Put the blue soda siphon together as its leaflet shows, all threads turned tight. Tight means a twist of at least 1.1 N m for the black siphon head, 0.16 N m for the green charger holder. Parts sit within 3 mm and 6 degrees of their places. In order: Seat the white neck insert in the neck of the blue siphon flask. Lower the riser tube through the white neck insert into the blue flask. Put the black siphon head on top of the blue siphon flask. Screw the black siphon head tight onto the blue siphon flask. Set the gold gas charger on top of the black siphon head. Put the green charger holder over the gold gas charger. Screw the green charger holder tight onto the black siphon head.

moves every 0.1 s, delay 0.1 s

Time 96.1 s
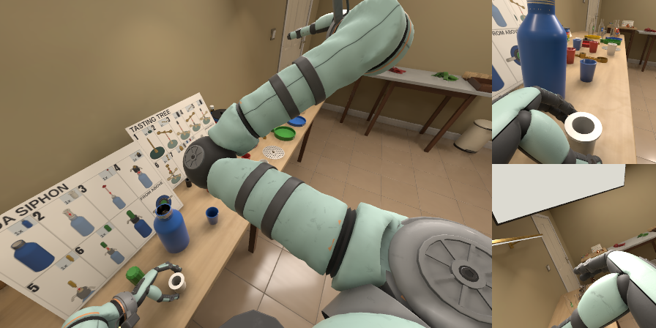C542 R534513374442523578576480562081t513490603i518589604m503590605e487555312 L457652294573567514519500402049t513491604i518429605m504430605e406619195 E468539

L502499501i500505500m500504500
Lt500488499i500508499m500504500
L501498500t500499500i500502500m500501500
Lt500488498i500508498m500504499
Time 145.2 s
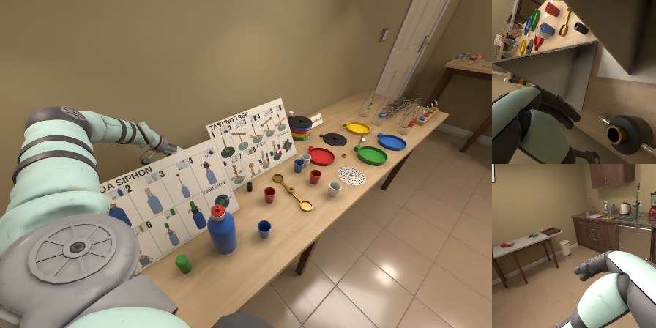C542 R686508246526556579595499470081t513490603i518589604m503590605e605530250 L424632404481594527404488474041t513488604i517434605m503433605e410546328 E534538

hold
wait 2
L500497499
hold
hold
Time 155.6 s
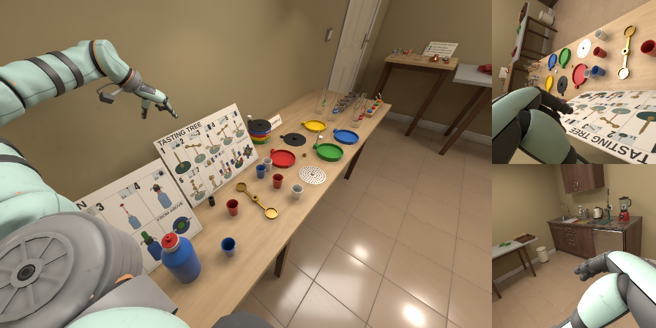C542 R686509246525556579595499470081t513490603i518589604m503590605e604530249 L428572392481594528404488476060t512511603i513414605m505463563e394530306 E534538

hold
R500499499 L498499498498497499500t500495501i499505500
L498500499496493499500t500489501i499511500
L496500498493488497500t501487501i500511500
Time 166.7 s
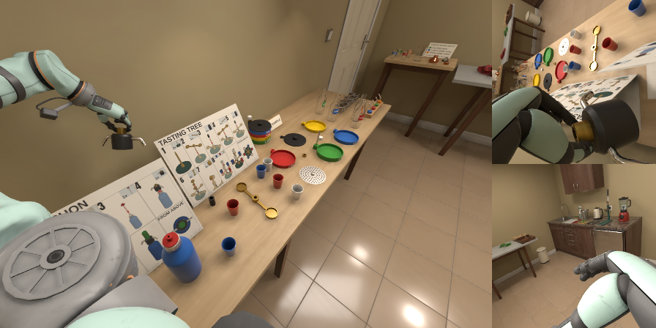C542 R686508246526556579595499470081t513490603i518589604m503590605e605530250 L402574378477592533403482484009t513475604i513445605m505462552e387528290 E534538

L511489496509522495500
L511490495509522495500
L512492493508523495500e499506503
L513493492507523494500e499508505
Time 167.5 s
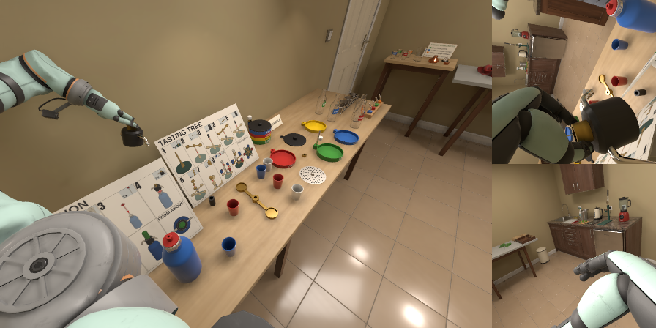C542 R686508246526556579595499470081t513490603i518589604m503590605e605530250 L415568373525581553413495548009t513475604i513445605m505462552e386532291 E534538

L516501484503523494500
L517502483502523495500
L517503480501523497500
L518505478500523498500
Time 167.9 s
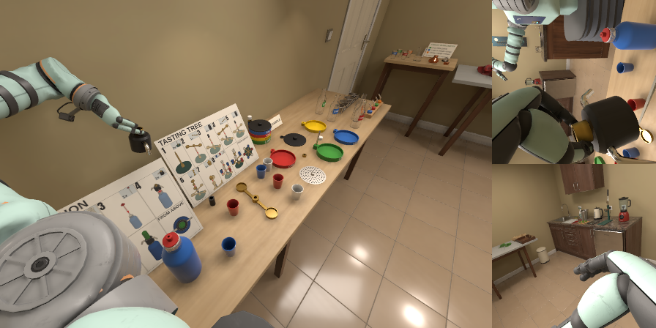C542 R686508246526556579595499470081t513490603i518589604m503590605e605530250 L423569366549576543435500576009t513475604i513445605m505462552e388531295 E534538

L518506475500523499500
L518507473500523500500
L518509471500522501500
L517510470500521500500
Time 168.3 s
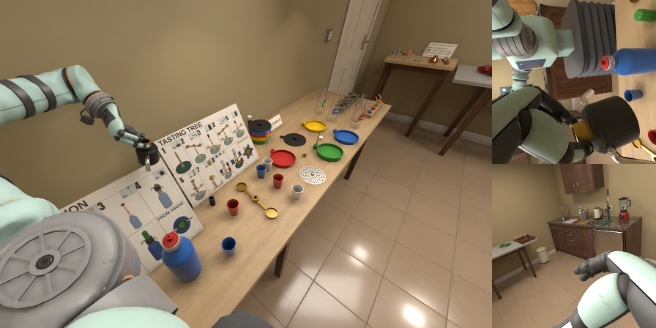C542 R686508246526556579595499470081t513490603i518589604m503590605e605530250 L430573356561575526461500592009t513475604i513445605m505462552e389531297 E534538

L516510468500520500500e499503500
L516510466500519500500
L516511466500519500500
L515512465500518500500
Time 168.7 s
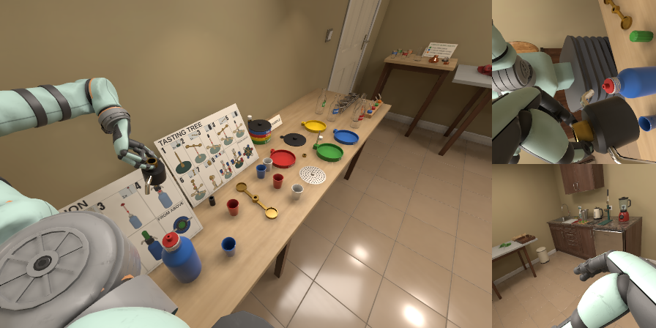C542 R686508246526556579595499470081t513490603i518589604m503590605e605530250 L439579340566575504495500600009t513475604i513445605m505462552e388531295 E534538

L514512464500517500500
L513512463500517500500
L512513463500517500500
L511513464500516500500
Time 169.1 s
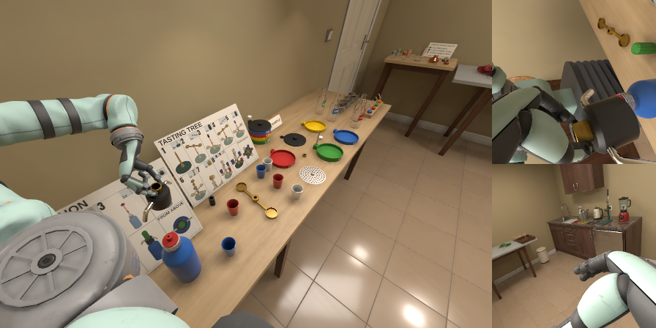C542 R686508246526556579595499470081t513490603i518589604m503590605e605530250 L445585324565575486522500598009t513475604i513445605m505462552e387531294 E534538

L509511469500514501500e500503502
L506509475500512500500
L504506482499510500500
L503504488499507500500
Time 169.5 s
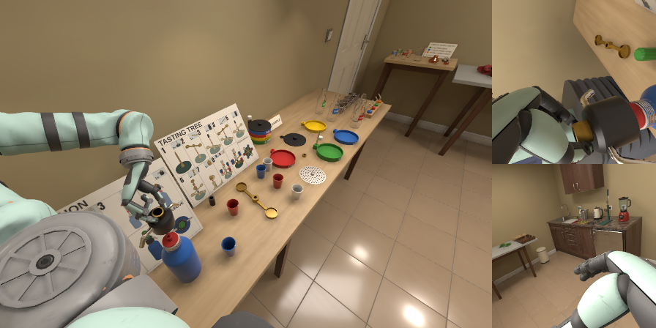C541 R686508246526556579595499470081t513490603i518589604m503590605e605530250 L448591311560575473541500591009t513475604i513445605m505462552e387531294 E534538

L501502493500505500500
L500501496501504500500
hold
hold
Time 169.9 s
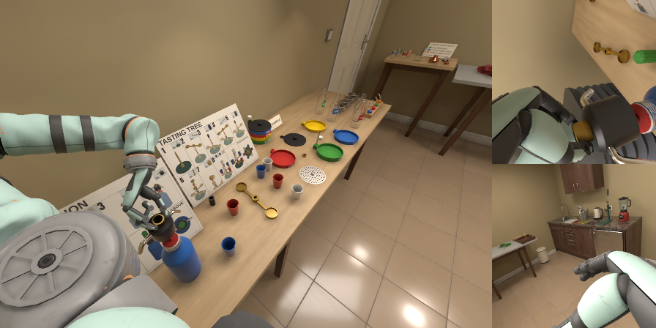C542 R686508246526556579595499470081t513490603i518589604m503590605e605530250 L449592309558575469548500588009t513475604i513445605m505462552e388531296 E534538

hold
L500500499498500499500
L499503499496500496500
L499506500495500493500
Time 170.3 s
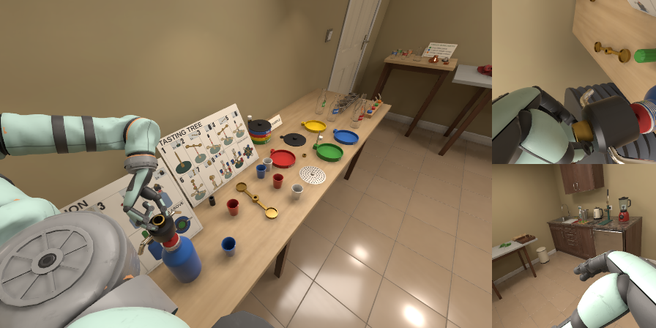C541 R686508246526556579595499470081t513490603i518589604m503590605e605530250 L449593309559574467548501588009t513475604i513445605m505462552e388531297 E534538

L499507500494500491500
L499506499495500493500
L499504499497499496500
L499501499498499498500
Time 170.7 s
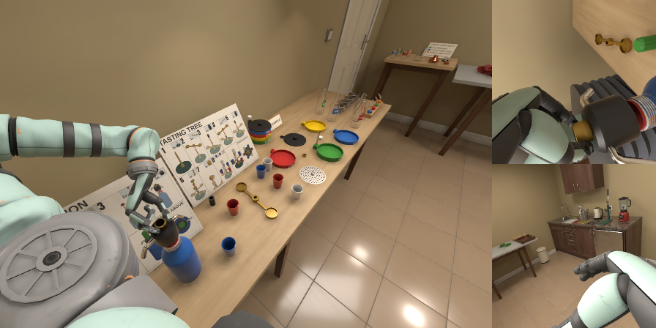C542 R686508246526556579595499470081t513490603i518589604m503590605e605530250 L449596309567564461548503588009t513475604i513445605m505462552e390531299 E534538

hold
hold
hold
L501499499500501498500
L501501499500501497500
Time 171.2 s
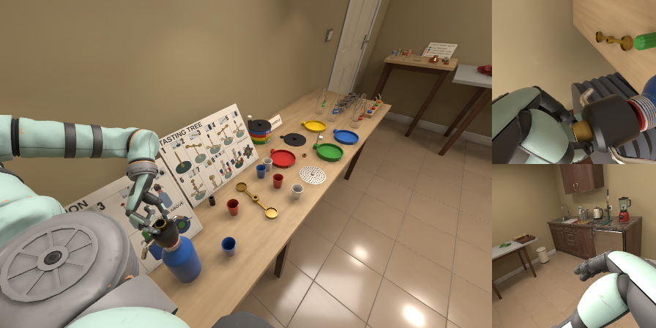C542 R686508246526556579595499470081t513490603i518589604m503590605e605530250 L449596309568562461548503588009t513475604i513445605m505462552e390531300 E534538

L500503498500500496500
L500506498499500496500
L500507499
L499507499
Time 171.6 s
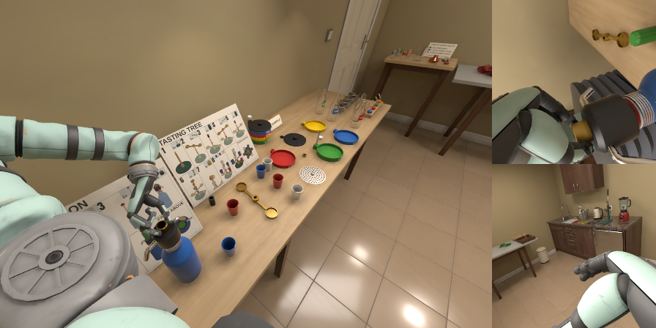C542 R686508246526556579595499470081t513490603i518589604m503590605e605530250 L449598308571559460548502588009t513475604i513445605m505462552e390531301 E534538

L499508499
L500507499
L500504499
L500501499
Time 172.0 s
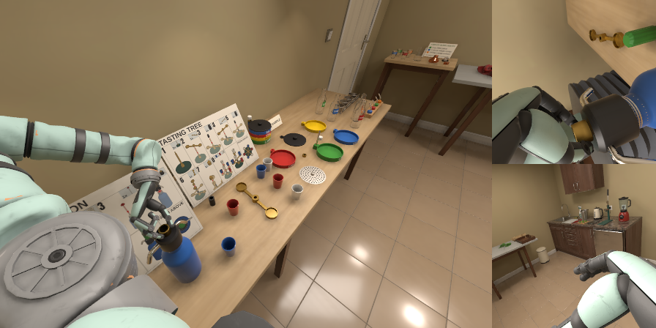C542 R686508246526556579595499470081t513490603i518589604m503590605e605530250 L449602309571558459548502587009t513475604i513445605m505462552e392532304 E534538

Lt500487496i503515495
hold
hold
L501500499501504499500
L501500499501510499500
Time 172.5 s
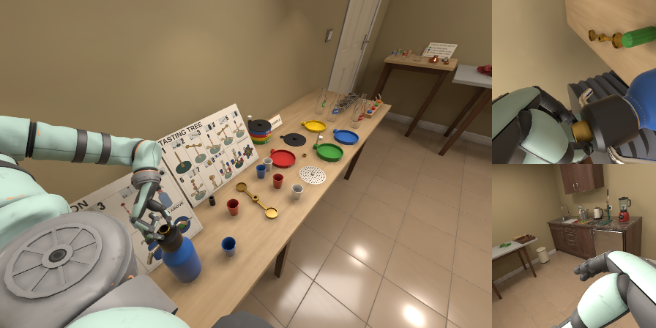C541 R686508246526556579595499470081t513490603i518589604m503590605e605530250 L449603309571558460548502587008t513475604i513445605m505462552e392532304 E534538

L501500500500516500500
L502500501500522501500
L502500501501528501500
L502500501501532500500
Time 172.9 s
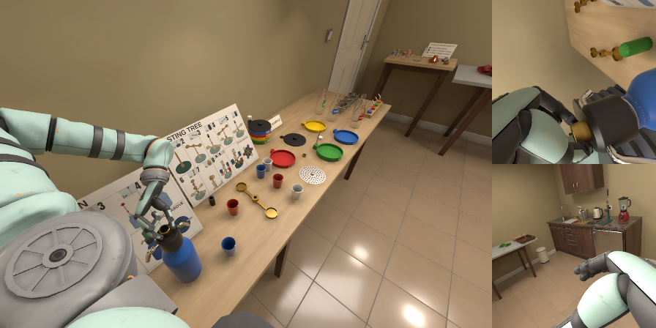C541 R686508246526556579595499470081t513490603i518589604m503590605e605530251 L449603309560557444567502574008t513475604i513445605m505462552e396533311 E534538

L502500501500534500500e527503530
L503500500500534500500
L503500500501532500500
L503500499501529500500e529497521
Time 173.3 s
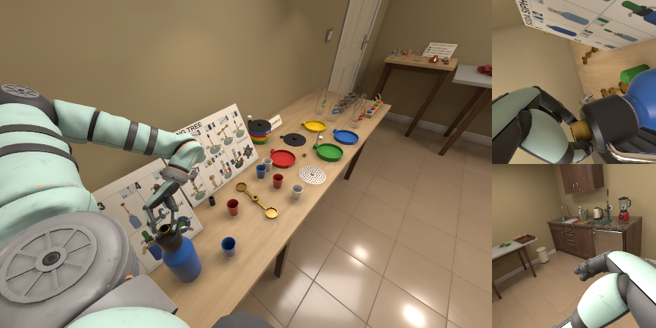C541 R686508246526556579595499470081t513490603i518589604m503590605e605530250 L449603309531557424592502539008t513475604i513445605m505462552e407534323 E534538

L502500499500523500500
L501500499500516500500
L500500499501509500500
hold
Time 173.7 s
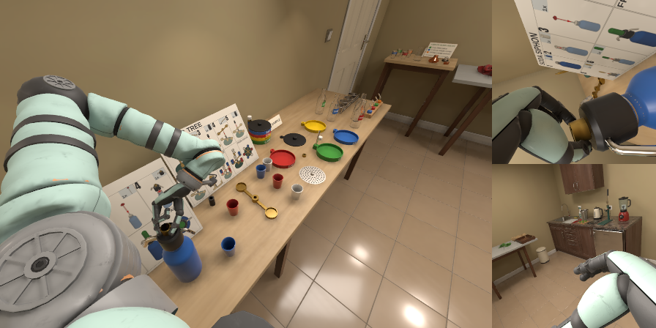C541 R686508246526556579595499470081t513490603i518589604m503590605e605530251 L449603308499557418600502500006t512473603i513447604m505462552e416533330 E534538

hold
L499500500500500499500t501492498i501510497
Lt500497499i500504499
Lt500501500i500499500
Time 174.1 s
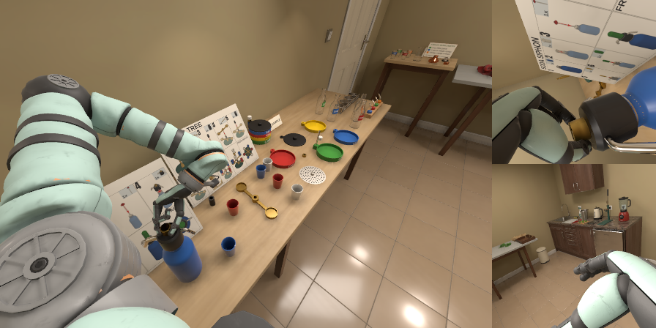C541 R686508246526556579595499470081t513490603i518589604m503590605e605530251 L449603308496558418600502497006t512473603i513447604m505462552e417533331 E534538

Lt500501500i501499500
Lt500502500i501499500
Lt500502500i500499500
Lt500507500i500494500m500500502
Lt501514501i500486501m500501505
Lt501515501i500483500
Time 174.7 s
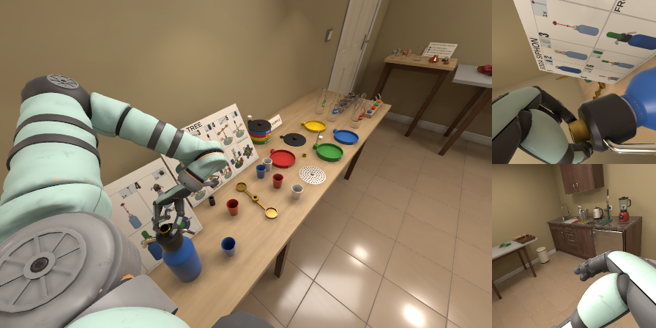C542 R686508246526556579595499470081t513490603i518589604m503590605e605530250 L449603308497558418600501497012t512477604i513442605m505462553e417533330 E534538

Li500490500m500500505
L499499499t500507500m500500505
Lm500500505
hold
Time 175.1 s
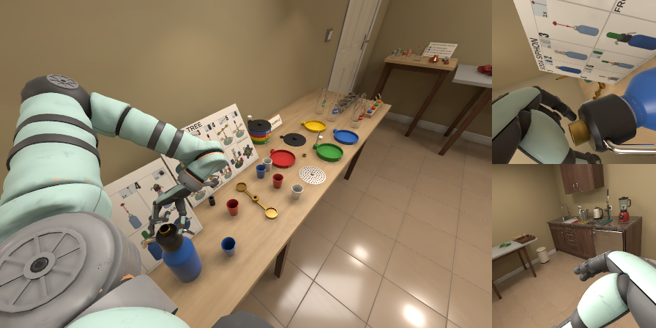C542 R686508246526556579595499470081t513490603i518589604m503590605e605530250 L449603308497558418600501497033t513491604i513428605m505463559e417533330 E534538

hold
hold
L500494499
L500487499
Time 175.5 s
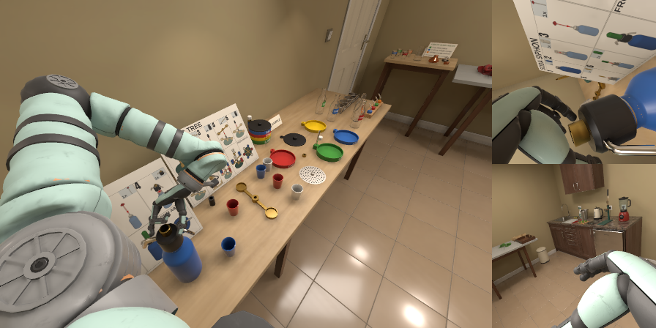C542 R686508246526556579595499470081t513490603i518589604m503590605e605530250 L449603308497558418600501497035t513493604i513428605m505463562e417533330 E534538

L501478498
L503472496
L506481494
L509494492
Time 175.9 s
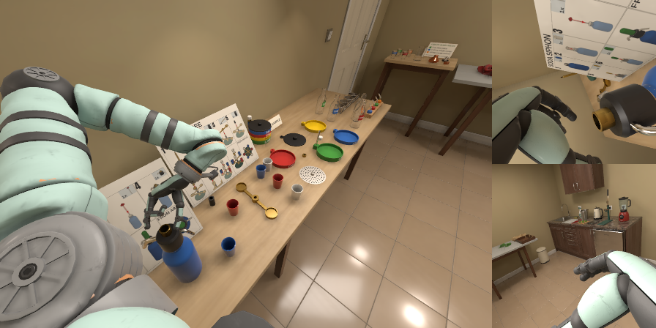C542 R686508246526556579595499470081t513490603i518589604m503590605e605530250 L450594308497558419600501497035t513493604i513428605m505463562e415530328 E534538

L506499494
hold
L500499499
hold
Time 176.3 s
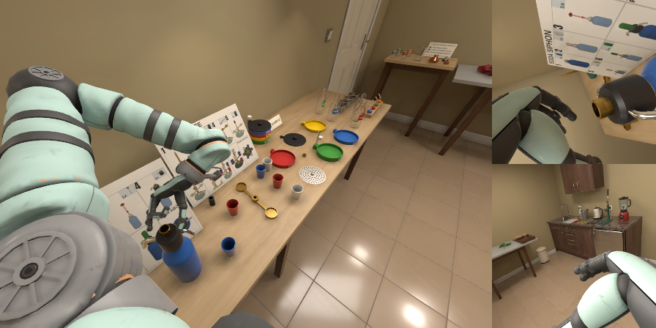C542 R686508246526556579595499470081t513490603i518589604m503590605e605530250 L452594306497558418600501497035t513493604i513428605m505463562e416530328 E534538

hold
Lt500502501i500498501m500500504
Lt500507501i502492501m499497519
Lt500513500i504486500m498479536
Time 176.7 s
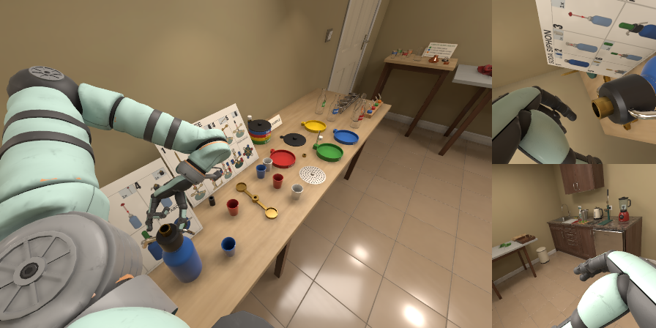C542 R686508246526556579595499470081t513490603i518589604m503590605e605530250 L452594306497558418600501497036t512494605i513427606m505464564e416530329 E534538

Lt500515498i504486498m498459537
Li503491498m499451524
Lm500468508
Lm500481500
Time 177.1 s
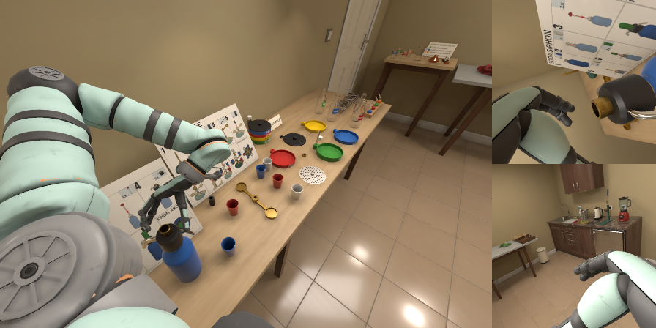C542 R686508246526556579595499470081t513490603i518589604m503590605e605530250 L452594306497558418600501497078t512509604i517414605m503422606e416530329 E534538

Lm500493500
hold
Rt500499500i500501500
Rt500495498i500506497m500503498
Rt499488493i500514492m500510494
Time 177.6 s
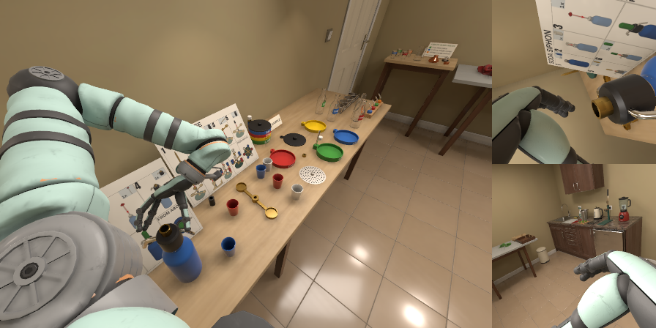C542 R686508246526556579595499470081t513489603i518589604m503590605e605530250 L452594306497558418600501497081t512510603i517413605m503411606e416530329 E534538

Rt500483489i500519487m500517489
Rt498484488i500519487m500516489
Ri500511490m500512491
hold
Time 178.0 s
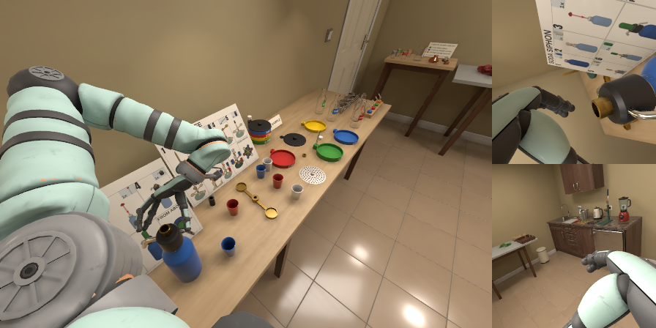C542 R686508246526556579595499470081t512472592i518608593m503606595e605530250 L452594306497558418600501497081t512510603i517413605m503411606e416530329 E534538

Rt500498498i500501498
Rt502499499
B500500501
B496497510
B489491526
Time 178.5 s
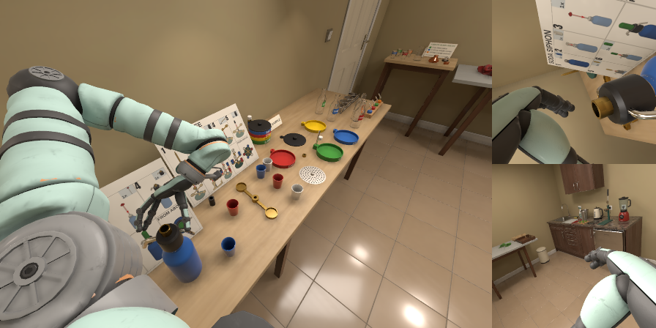C542 R686508246526556579595499470081t512469589i518610590m503610591e605530250 L452594306497558418600501497081t512510603i517413605m503411606e416530329 E534538

B484486541
B481484546
B483486541
B489492526
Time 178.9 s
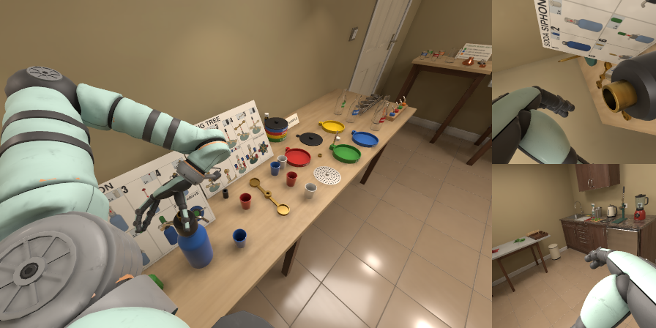C542 R686508245526556579595499470081t513469589i518610589m503610591e605529249 L452594305497558418600501497081t512510603i517413605m503411606e416530327 E534538

B496498511
B498502510
B496504521
B492506534
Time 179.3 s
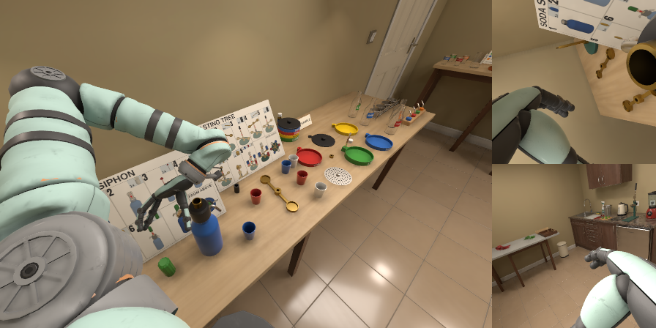C541 R686509246525555579595499470081t513469589i518610589m503610591e604530252 L452594306496558419600502497081t512510603i517412605m503411606e416530330 E534538

B488508544
B485509554
B483510562
B482511568
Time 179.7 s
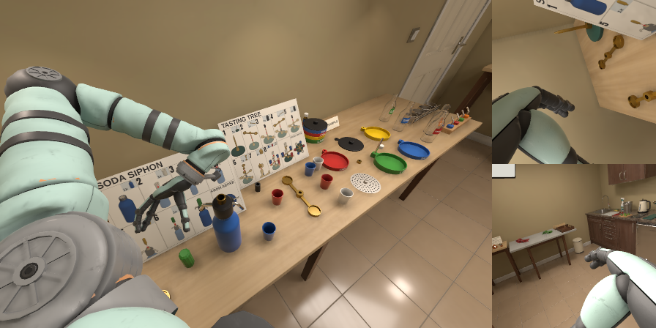C542 R685508245526555579595499470081t513469589i518610589m503610591e604529250 L452594305497558419600501497081t512510603i517412605m503411606e415530328 E534538

B481511572
B481512575
B481512575
B481511573
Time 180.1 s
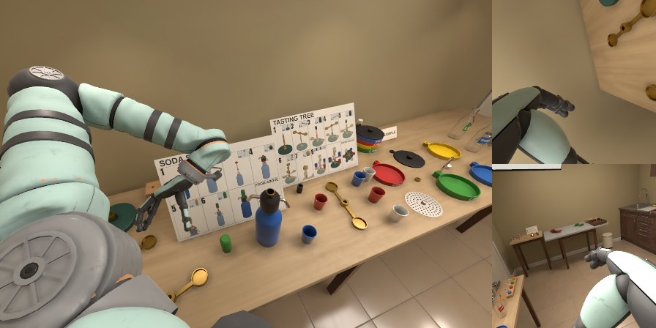C542 R686509246526556579595499470081t513469589i518610589m503610591e605530250 L452594306497558418600501497081t512510603i517412605m503411606e416530328 E534538

B481511569
B483510563
B486509556
B488508547
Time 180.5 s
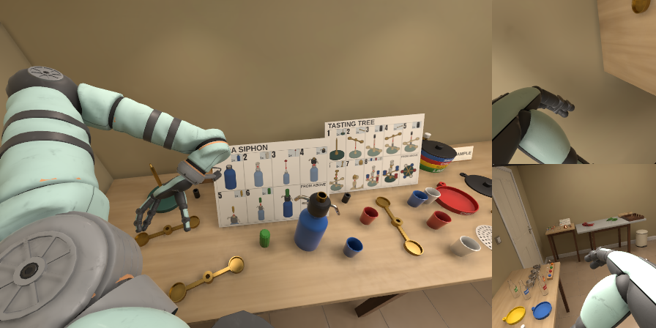C542 R686508246526555579595499470081t513469589i518610589m503610591e606530250 L452594306497558418600501497081t512510603i517412605m503411606e417530328 E534538

B491506536
B494504524
B497502512
hold
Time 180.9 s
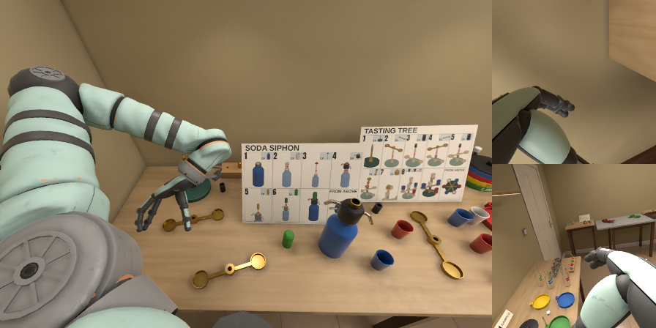C542 R686508246526556579595499470081t513469589i518610589m503610591e606530250 L453594306497558418600501497081t512510603i517412605m503411606e417530329 E534538

hold
hold
hold
hold
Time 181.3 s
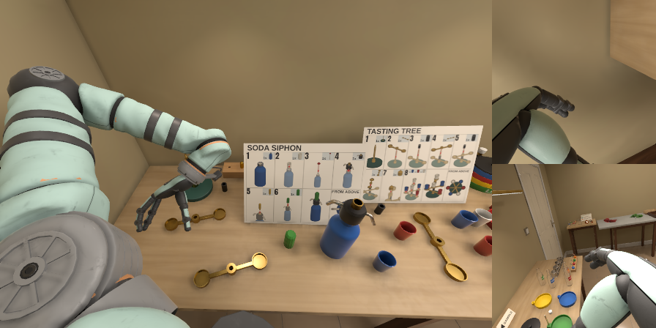C542 R686508246526556579595499470081t513469589i518610589m503610591e605530250 L452594306497558418600501497081t512510603i517412605m503411606e416530329 E534538

hold
hold
hold
hold
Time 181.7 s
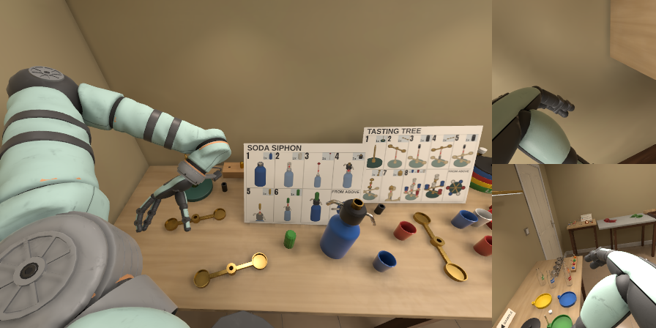C542 R686508246526556579595499470081t513469589i518610589m503610591e605530250 L452594306497558418600501497081t512510603i517412605m503411606e416530329 E534538

L501499499
L504500499501499498500
L509502500501498496500
L515503500501497495500e508499505
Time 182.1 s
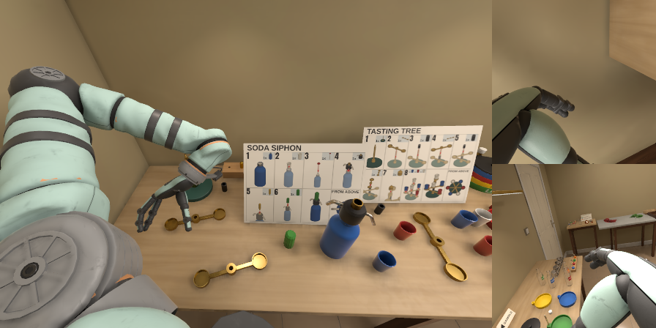C542 R686508246526556579595499470081t513469589i518610589m503610591e605530250 L453594306498558419600500497081t512510603i517412605m503411606e416530329 E534538

L522504499502495493500e511498506
L530504498502492491500e511498506
L537504498503489490500e513500507
L545503497503485489500e516501508
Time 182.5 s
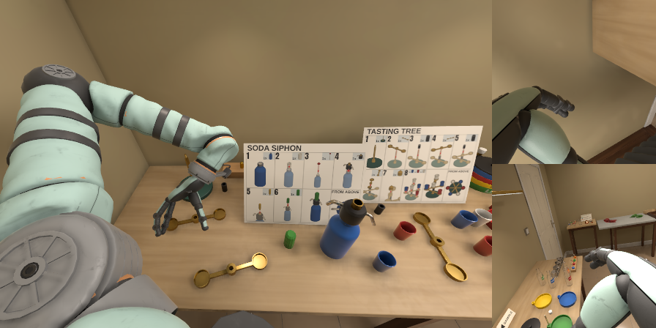C542 R686508246526556579595499470081t513469589i518610589m503610591e605530250 L463596306510560420599490505081t512510603i517412605m503411606e421530331 E534538

L554501495502481487500e517500508
L563498495500476487500e518499508
L571493496499471488500e519500508
L578486498497466489500e520502508
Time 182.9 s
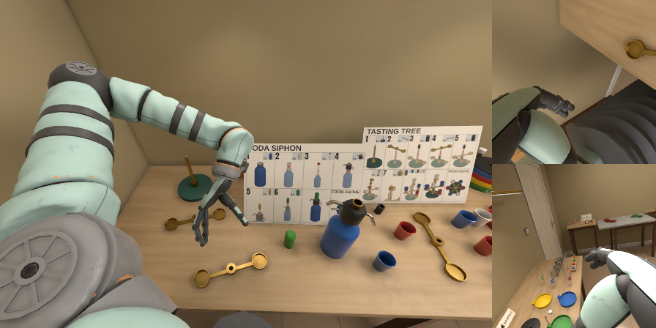C542 R686508246526556579595499470081t513469589i518610589m503610591e605530250 L488597305541557429591473531081t512510603i517412605m503411606e428530335 E534538

L583480502493461490500e521501507
L585476507489456493500e522503507
L584472514485452496500e523503506
L581469521480450499500e525502505
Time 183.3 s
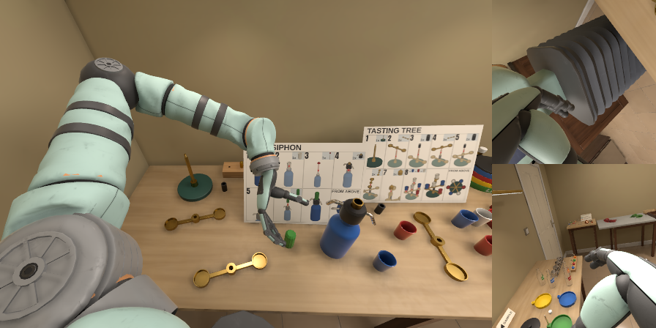C542 R686508246526556579595499470081t513469589i518610589m503610591e605529250 L526589307580545460556469577081t512510603i517412605m503411606e439530338 E534538

L574471527476449502500
L566475533472448505500
L555481536469448507500
L544490535467450509500
